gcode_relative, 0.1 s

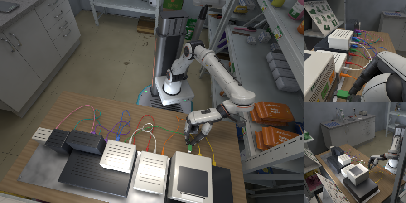R 663 -156 115, 44 -29 -85, -51 -86 3, 0, tips 22 57 177, 24 78 178, 9 64 89, -14 61 80, -31 59 72. Base. Camera 854 -434 810, -54 18 -82, 24 97 5

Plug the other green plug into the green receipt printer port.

G91 G1 X5.9 Y-1.8 Z0.8
